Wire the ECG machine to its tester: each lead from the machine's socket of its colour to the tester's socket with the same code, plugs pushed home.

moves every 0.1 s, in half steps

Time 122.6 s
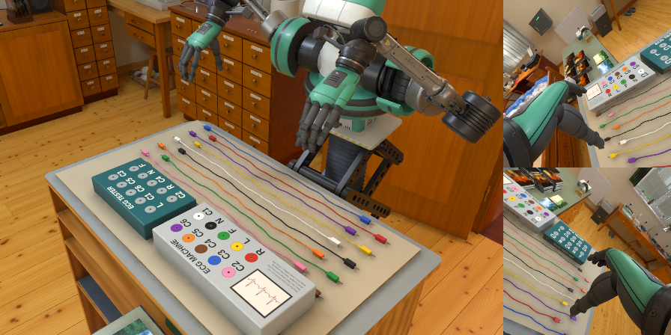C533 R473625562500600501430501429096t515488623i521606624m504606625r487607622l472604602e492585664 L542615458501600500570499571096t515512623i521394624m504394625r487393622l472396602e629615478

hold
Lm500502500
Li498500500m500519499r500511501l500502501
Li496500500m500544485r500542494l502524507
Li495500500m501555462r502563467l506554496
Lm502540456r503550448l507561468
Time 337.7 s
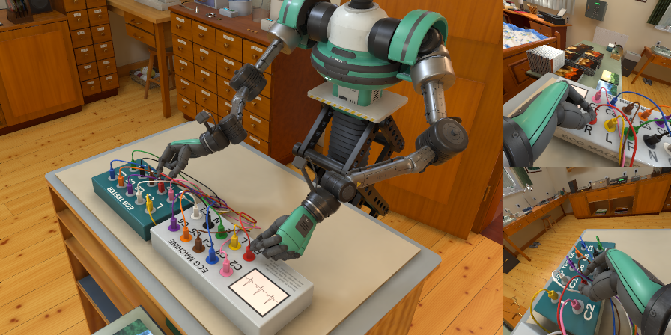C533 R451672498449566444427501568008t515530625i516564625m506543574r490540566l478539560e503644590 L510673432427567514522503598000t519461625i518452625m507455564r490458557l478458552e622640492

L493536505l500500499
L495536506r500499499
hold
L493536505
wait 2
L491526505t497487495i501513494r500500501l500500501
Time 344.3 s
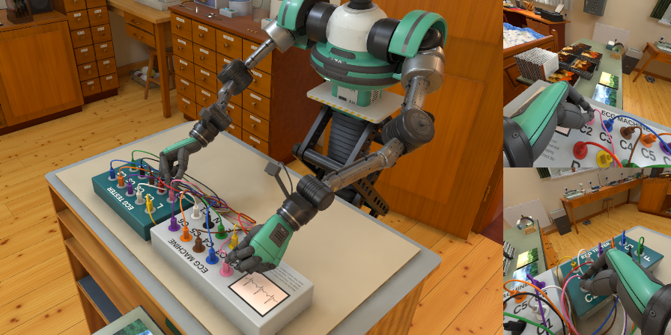C533 R456673489495569428400499506000t516538625i516552626m506543572r490540564l478539559e493646607 L497671421430570516523500597000t515459624i517449626m507456572r490460563l479461557e601633492

R501506498m500500497r500500497 L499504502m500500497r500500497l500500498
R501510498i502491497l501501498 L497508501t501494498i501508497m500500497l500500498
R501516498m500501498r500501498l500501498 L498514499m500500497r500499498l500499498
R499528497 L496524498m500500497
R499540497 L497536496t500493498
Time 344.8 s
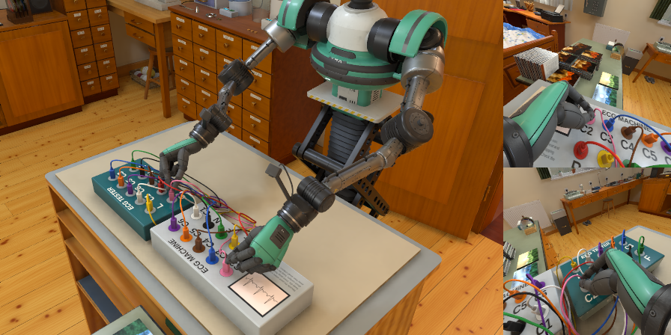C533 R456674489495568427400499506000t517538625i517552626m506544569r490541561l479540555e493647607 L497672421429569516523501597000t517459624i517450625m507456567r490459560l478460554e600633493

R502548496504500497500 L496544498t499492498i501509497r500499499
R503554495 L496550500t498491497i501510496l500500499
R500550496 L497548496t499490497i502511496m500499499r499499499
R495548496t496512497i500491497 L497548492503500495500t498489496i502513495r499499499
R491546491 L494548490t498488495i502514494m500499498r500499498l500499499
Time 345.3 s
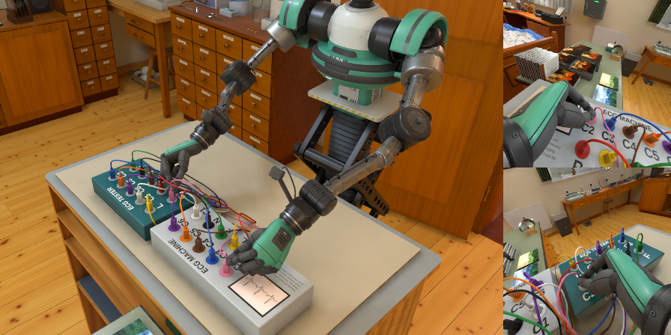C533 R457675491495567426400498506000t520540625i518551625m506544569r490541561l479540555e494648608 L497673421428567515523502597000t519459624i518450625m507455565r490458559l478459553e598633494

R490546489 L488546492t498486495i502515494r500499498l500499498
R494548486 L484546497m500500498
R497548483 L482546500r500499499
L487544500t497483494i503514494
R497548488 L489544499
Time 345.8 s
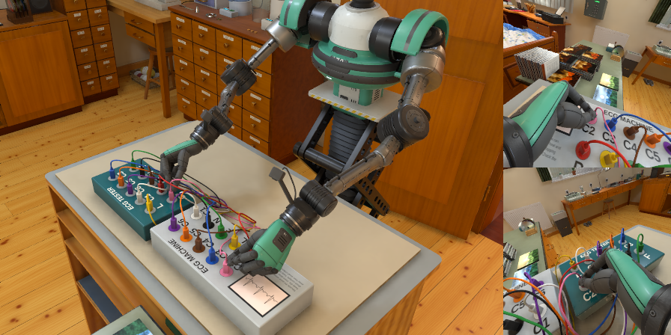C533 R457675490495567426400498506000t519540626i517552626m506544569r490541561l479540555e494648607 L498673421428567515522502597000t520460624i517451625m507455563r490457556l478458551e597633494

R496548489e502500496 Lr500500499
hold
hold
R496536489t497512496 L488534501i503514494
R498524490t497507497i501496498m500500501r500500501l500500501 L488522503t496490497i501507497m500500502r500501502l501500501
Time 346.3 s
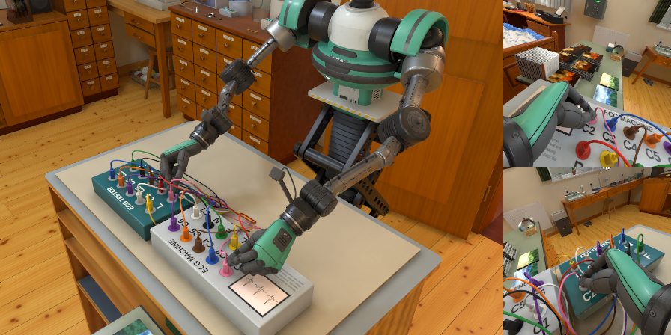C533 R457675490495568426400499506000t519540626i517552626m506544569r490541561l479540555e493647608 L498673421428568515522502597000t520460624i517451625m507455563r490457556l478458551e598633493

R501512489t496497499i499505500m500499504r500500502l500500502 L489510504t495502499i499495500m500501507r500501504l500501503e512498493
R500498491t497490499i499511500m500500505r499500504l500500503 L493498505t495509500i498487501m500500508r500503507l501503506
R502490496t497490499i498513500m500500505l500500502 L498490504t496510500i498485500r500502507l501502507
R502482505t498491499i499514498r500500502l500500502 L507482499t498509501i498486500m500500502r500501505
R502474519t499496500m500500502r500500502l500499501 L517474497i499494500m499500502r500500502
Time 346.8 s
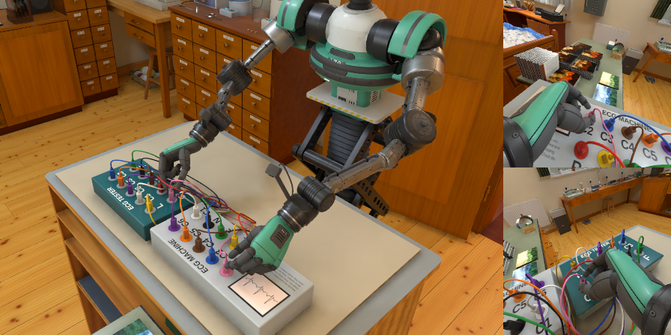C533 R457673490496570428400500506008t515530624i515563625m506544574r490541565l478540558e493647608 L497671421430569516523500597008t515469624i515436625m507455571r490460564l479461559e603633491

R503474526t500499500i500502500 L526474497i500499500r500500502l500500501
R502482519i499500501r500499501 L519482498m500500502
R500492509t500501500i499498501m500500499l501500501 L510492498i500502500
Ri500498500 Lm500501501
Lm500501501
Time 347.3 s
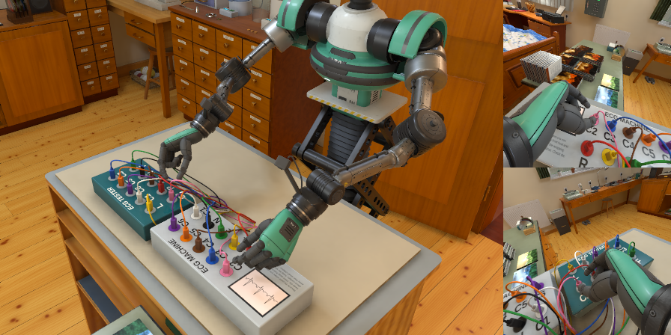C533 R457669494496570428400500506010t515530624i515565625m506544574r490540566l479539560e491646612 L501667421430569516523500597010t515471625i515436625m506456574r490460566l479461559e607633490

hold
hold
R501476507t500497500i500503500 L504480500t500502500i500497500
R499452515t500491500i500509500e483484512 L512460499t500508500i500492500
R498430532t500486500i499514500e474476525 L521438503t500513499i500487500
